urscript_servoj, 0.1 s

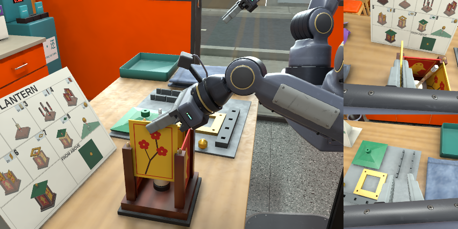R joints -19 -30 -18 139 133 -30 23, 351 -278 348, 71 2 -71, 3 -100 0, 24. L joints 82 80 102 109 71 -54 16, 557 378 244, 81 -14 -57, -18 -98 0, 3. Torso joints 589. Base. Camera 480 995 582, 5 -89 -45, -100 -6 -1
servoj([-0.3373, -0.5183, -0.3167, 2.4284, 2.3251, -0.5198, 0.3956]) # right
rq_move(200) # right
servoj([1.4383, 1.3994, 1.7848, 1.8944, 1.2332, -0.9385, 0.2864]) # left
rq_move(249) # left
set_torso([0.589])
set_base([0.000, 0.000, 0.0000])

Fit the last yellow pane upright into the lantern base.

servoj([1.4565, 1.4495, 1.7243, 1.8996, 1.1720, -0.8898, 0.2814]) # left
rq_move(254) # left
set_base([0.000, 0.000, 0.0001])
